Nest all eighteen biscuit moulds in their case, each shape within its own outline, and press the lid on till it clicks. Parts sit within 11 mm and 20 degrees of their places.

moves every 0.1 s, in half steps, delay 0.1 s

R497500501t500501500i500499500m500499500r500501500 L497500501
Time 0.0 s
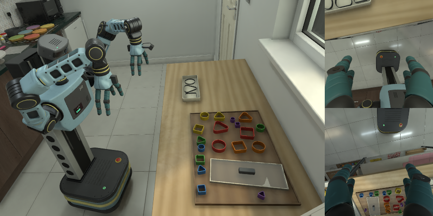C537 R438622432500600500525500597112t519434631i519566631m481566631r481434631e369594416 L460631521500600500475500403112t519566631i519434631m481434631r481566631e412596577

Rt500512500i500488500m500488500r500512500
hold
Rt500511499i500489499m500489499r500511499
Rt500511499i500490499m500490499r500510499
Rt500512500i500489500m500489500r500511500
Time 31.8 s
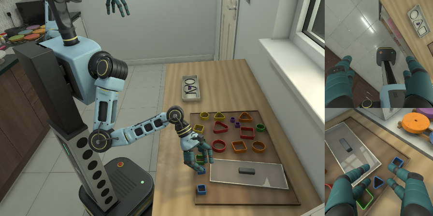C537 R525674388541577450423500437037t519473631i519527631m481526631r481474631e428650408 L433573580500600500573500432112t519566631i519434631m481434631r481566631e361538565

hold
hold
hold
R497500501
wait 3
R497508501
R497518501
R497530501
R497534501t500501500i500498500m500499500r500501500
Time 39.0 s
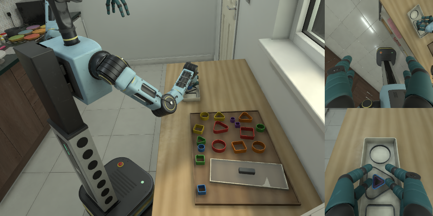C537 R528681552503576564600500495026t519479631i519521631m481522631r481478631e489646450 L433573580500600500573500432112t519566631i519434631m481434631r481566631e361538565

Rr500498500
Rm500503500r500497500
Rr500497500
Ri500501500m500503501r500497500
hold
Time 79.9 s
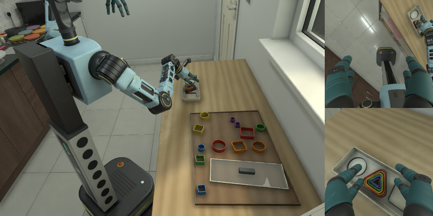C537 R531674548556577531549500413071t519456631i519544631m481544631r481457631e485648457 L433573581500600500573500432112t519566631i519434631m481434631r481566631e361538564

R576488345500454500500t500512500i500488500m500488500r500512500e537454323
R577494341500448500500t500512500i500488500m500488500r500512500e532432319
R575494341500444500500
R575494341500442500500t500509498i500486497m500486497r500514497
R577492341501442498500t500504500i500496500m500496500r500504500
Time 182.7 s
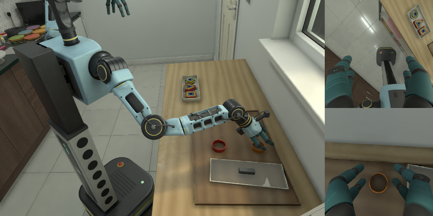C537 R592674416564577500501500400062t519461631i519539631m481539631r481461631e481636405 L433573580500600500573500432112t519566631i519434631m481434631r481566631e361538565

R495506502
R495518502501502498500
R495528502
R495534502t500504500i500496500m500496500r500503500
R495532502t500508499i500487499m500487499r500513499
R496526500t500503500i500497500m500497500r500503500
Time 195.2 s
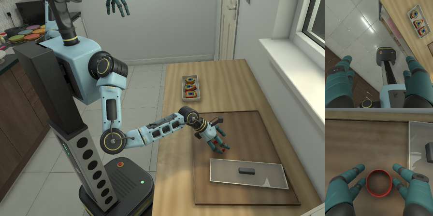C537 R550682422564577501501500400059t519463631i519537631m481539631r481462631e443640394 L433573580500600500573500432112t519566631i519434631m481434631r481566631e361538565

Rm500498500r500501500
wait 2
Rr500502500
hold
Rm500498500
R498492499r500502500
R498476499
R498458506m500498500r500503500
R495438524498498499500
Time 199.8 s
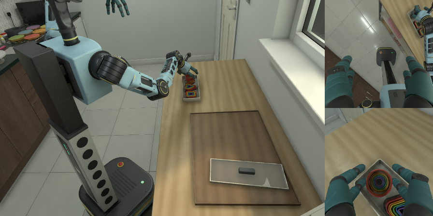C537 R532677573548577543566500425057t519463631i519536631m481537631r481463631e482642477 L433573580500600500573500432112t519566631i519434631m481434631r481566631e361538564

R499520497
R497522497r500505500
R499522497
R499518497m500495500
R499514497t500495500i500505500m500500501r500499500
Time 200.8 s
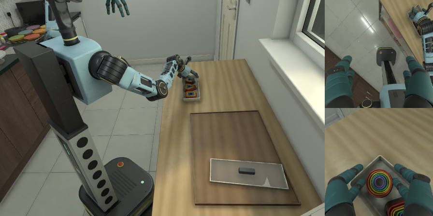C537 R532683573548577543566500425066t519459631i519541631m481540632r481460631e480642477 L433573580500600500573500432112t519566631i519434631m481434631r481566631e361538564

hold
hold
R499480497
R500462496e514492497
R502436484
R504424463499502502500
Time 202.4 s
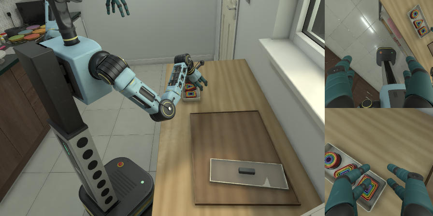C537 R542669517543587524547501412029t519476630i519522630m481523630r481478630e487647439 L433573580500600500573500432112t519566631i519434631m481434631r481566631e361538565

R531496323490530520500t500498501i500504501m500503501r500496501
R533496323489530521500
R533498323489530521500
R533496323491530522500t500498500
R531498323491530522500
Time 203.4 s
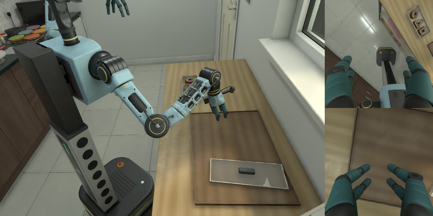C537 R555669452523597504512501401036t519474631i519526631m481526631r481474631e482642412 L433573580500600500573500432112t519566631i519434631m481434631r481566631e361538565

R530498320496528520500
R529498322497526518500
R529498322499526519500
R528498324500524517500
R528498330500522515500e532438474
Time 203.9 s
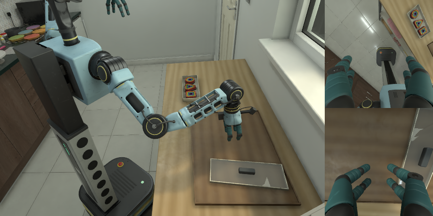C537 R561669418509600500495501400036t519474631i519526631m481526631r481474631e483636406 L433573580500600500573500432112t519566631i519434631m481434631r481566631e361538565

R524502339499520513500
R520508359498516510500
R518514382497512507500
R511522414498508504500
R505526444497506501500
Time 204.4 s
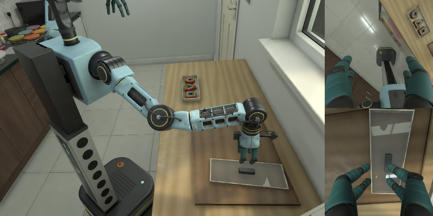C537 R566671390500600501484501401036t519474631i519526631m481526631r481474631e490624403 L433573580500600500573500432112t519566631i519434631m481434631r481566631e361538565

R502524468
R500514485
hold
hold
hold
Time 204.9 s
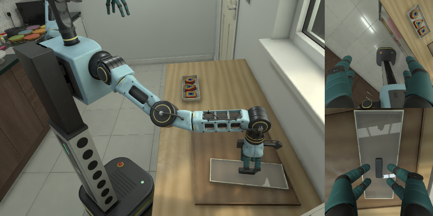C537 R567674385500600500482500402036t519474631i519526631m481526631r481474631e493621403 L433573580500600500573500432112t519566631i519434631m481434631r481566631e361538565

hold
hold
hold
R495498502
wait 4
R496508500
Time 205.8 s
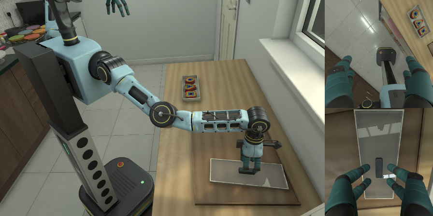C537 R567674385500600500482500402036t519474631i519526631m481526631r481474631e492621403 L433573580500600500573500432112t519566631i519434631m481434631r481566631e361538565

R496518500i500499500r500501500
R496530500t500505499i500492498m500492498r500509498
R496536500t500504500i500496500m500496500r500504500
R496536500t500507498i500490497m500489497r500511497
R496530500t500517494i500475490m500475490r500525490
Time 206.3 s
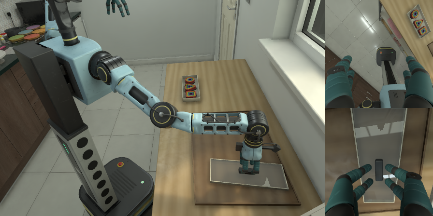C537 R567679385500600500482500402027t519478630i519521630m481521630r481479631e492622404 L433573580500600500573500432112t519566631i519434631m481434631r481566631e361538565

R496520500t500504499i500493498m500493498r500508498
R497510501t500495503i500507503m500508503r500493503
R497512501502502501500t500498502i500497501m500498501r500504500
Ri500496500m500496500
Rt500505499i500492498m500491498r500508498
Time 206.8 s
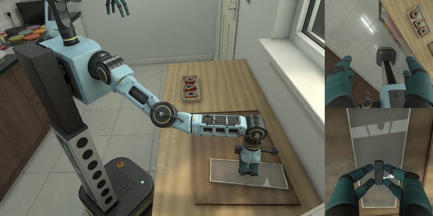C537 R566683385500600500481500402019t519482630i519517630m481517630r481484630e493623405 L433573580500600500573500432112t519566631i519434631m481434631r481566631e361538565

Rt500499501i500503501m500503501r500497501
Rt500498501i500504501m500504501r500496501
Rt500510497i500484494m500484494r500516494
Rt500523489i500465481m500466481r500535481
Rt500530481i500456467m500456467r500544467
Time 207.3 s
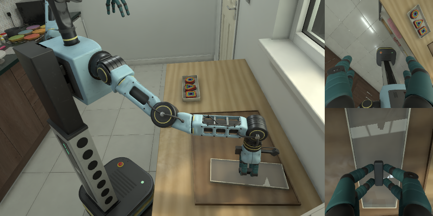C537 R567683385500600501481500402015t519484630i519515630m481515630r481484630e493623405 L433573580500600500573500432112t519566631i519434631m481434631r481566631e361538565

Rt500529482i500458468m500458468
Rt500528483m500459469r500542468
Rm500458468
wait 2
R498480499
R499460502
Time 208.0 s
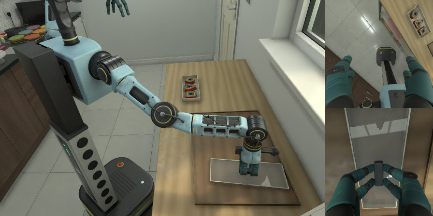C537 R567683385500600500481500402013t519485629i519514630m481515630r481486630e493623405 L433573580500600500573500432112t519566631i519434631m481434631r481566631e361538565

R505432515500496500500
R513416538500492500500
R527420578500484500500
R541436618500476500500
R548460649500468500500
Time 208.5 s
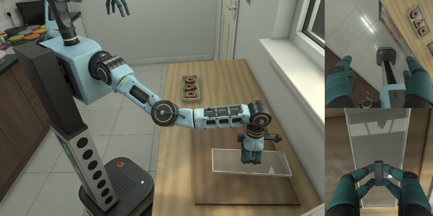C537 R570671392500600500486500401013t519486629i519514630m481515630r481486630e494621405 L433573580500600500573500432112t519566631i519434631m481434631r481566631e361538565

R549478667500460500500
R541488674502456501500
R535492680503452499500
R524494685503450499500
R515494687503448499500
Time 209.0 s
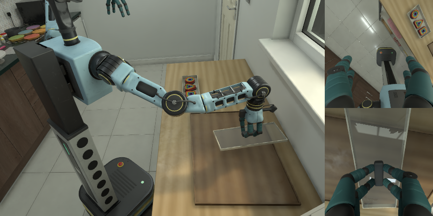C537 R579668428499600499516500401013t519486629i519514630m481515630r481486630e503620420 L434573580500600500573500432112t519566631i519434631m481434631r481566631e361538565

R506494688501444498500
R497494689501442498500
R485494686501442498500t500527484i500458467
R475494684503442499500
R465494682503440499500e505502584
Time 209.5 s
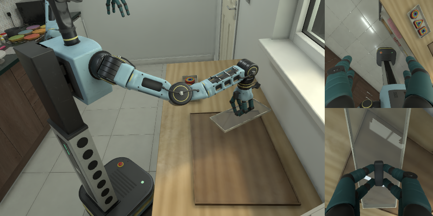C537 R579668460499600499548499412013t519486629i519514630m481515630r481486630e506622435 L433573580500600500573500432112t519566631i519434631m481434631r481566631e361538565

R455494680503440499500
R446496677503440499500
R438496675503442499500
R426496671503444499500
R420496666503444499500
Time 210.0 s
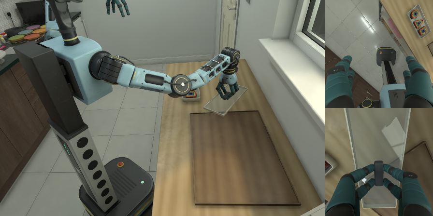C537 R569667495500600499578500438013t519486629i519514630m481515630r481486630e507623451 L433573580500600500573500432112t519566631i519434631m481434631r481566631e361538564

R409496661502446501500
R402496657502448501500
R392496650500450500500
R386496644500454500500
R381502633502458501500
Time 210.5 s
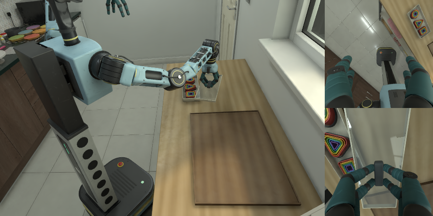C537 R551667526500600499595500470013t519486629i519514630m481515630r481486630e502624468 L433573580500600500573500432112t519566631i519434631m481434631r481566631e361538564

R384508621502464501500
R395520600502470501500
R413532577502478501500
R442542548502486501500
R469544524
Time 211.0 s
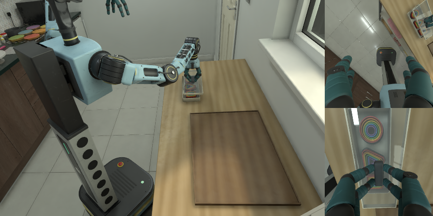C537 R530672548500600499600500492013t519486629i519514630m481515630r481486630e493625482 L433573580500600500573500432112t519566631i519434631m481434631r481566631e361538564

R486532507
R496520500t500526485m500458467
hold
hold
hold
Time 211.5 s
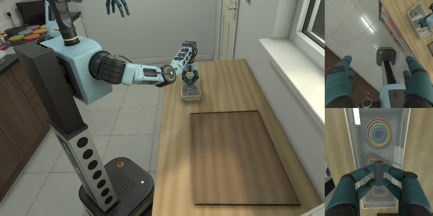C537 R529676549500600500600500493013t519485629i519514630m481515630r481486630e491627483 L433573580500600500573500432112t519566631i519434631m481434631r481566631e361538564

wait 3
R498498495
hold
R500498496
hold
hold
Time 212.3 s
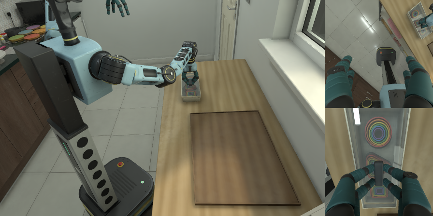C537 R529677549500600500600500493013t519485629i519514630m481515630r481486630e491627482 L433573580500600500573500432112t519566631i519434631m481434631r481566631e361538564

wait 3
R499502497501500498500
R499504497
R499508497
R497510497
R496510498
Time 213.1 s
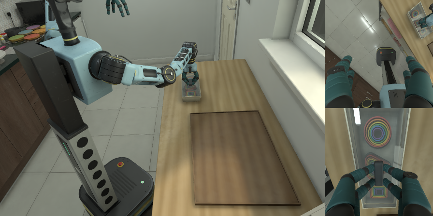C537 R529677549500600500600500493013t519485629i519514630m481515630r481486630e491627482 L433573580500600500573500432112t519566631i519434631m481434631r481566631e361538564

R496512498
R498510499
R499510497
R499510497
hold
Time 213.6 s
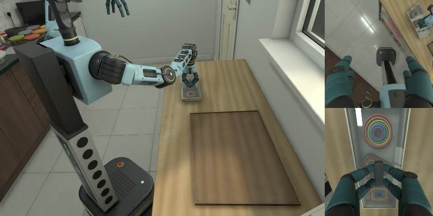C537 R529680549501600500600499493013t519485629i519514630m481515630r481486630e491628482 L433573580500600500573500432112t519566631i519434631m481434631r481566631e361538564

R499510497
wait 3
R501506498t500520490i500465477m500466478r500534478
R501502498t500507498i500487495m500487495r500513495
Rt500499500i500501500m500501500r500499500
R499500497t500497500i500503500m500503500r500497500
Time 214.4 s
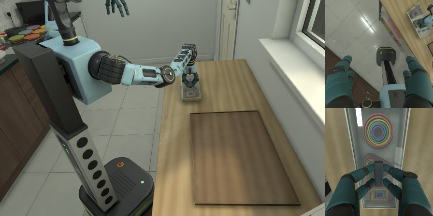C537 R529680549501600500600499493014t519484630i519515630m481515630r481485630e491627482 L433573580500600500573500432112t519566631i519434631m481434631r481566631e361538565

R499498497t500496500i500505500m500505500r500496500
R499492497t500487500i500515500m500514500r500486500
R499476497t500486501i500514501m500513501r500486501e509488499
R497456497t500491501i500510501r500490501
R499432497
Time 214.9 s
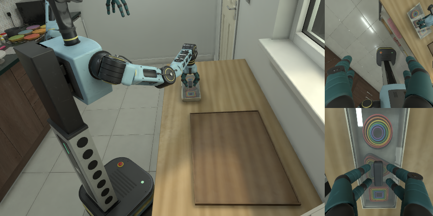C537 R529679549500600500600500493038t519472630i519527631m481526630r481473631e491628482 L433573581500600500573500432112t519566631i519434631m481434631r481566631e361538564

R496410498i500501500r500499500
R498390499
R499378497
R497384497
R497398497
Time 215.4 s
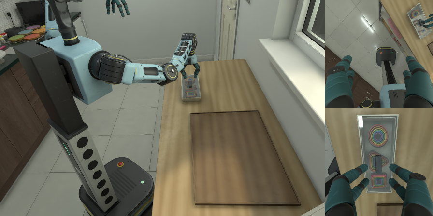C537 R529660549501600501600499493045t519469631i519530631m481530631r481469631e495621482 L433573580500600500573500432112t519566631i519434631m481434631r481566631e361537564

R497422497
R496444498
R499466497
hold
R499492497
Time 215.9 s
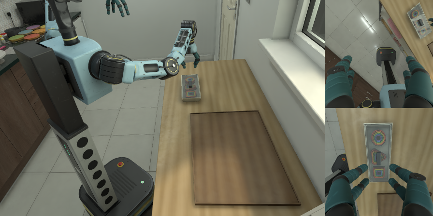C537 R529647549500600500600500493045t519469631i519530631m481530631r481469631e496617484 L433573580500600500573500432112t519566631i519434631m481434631r481566631e361537564

hold
hold
hold
hold
hold
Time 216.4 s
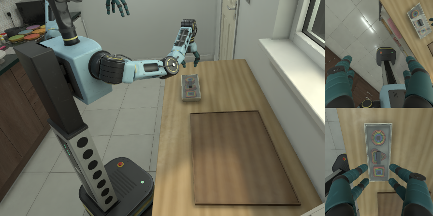C537 R529647549500600500600500493045t519469631i519530631m481530631r481469631e496617484 L433573580500600500573500432112t519566631i519434631m481434631r481566631e361537565

hold
hold
hold
hold
hold
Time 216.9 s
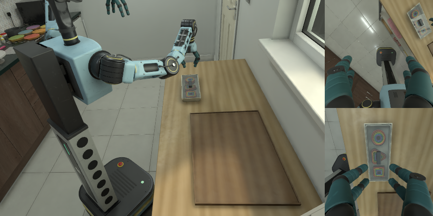C537 R529647549500600500600500493045t519469631i519530631m481530631r481469631e496617484 L433573580500600500573500432112t519566631i519434631m481434631r481566631e361537565

done
